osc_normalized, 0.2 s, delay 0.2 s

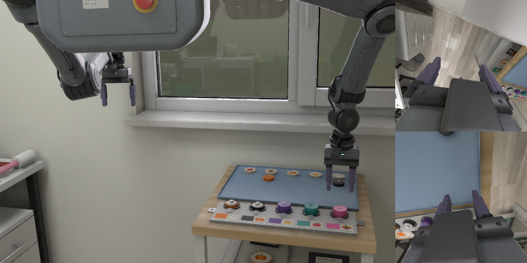R 351 -501 55, 0 0 -100, -16 -99 0, 52. L 599 229 264, 0 0 -100, 0 -100 0, 94. Base. Camera -943 -260 586, 95 13 -27, 12 -99 -4

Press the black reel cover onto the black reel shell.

[0.283, -0.046, -0.015, 0.000, 0.000, 0.000, -0.11, 0.000, 0.000, 0.000, 0.000, 0.000, 0.000, -1.00, 0.000, 0.000, 0.000]
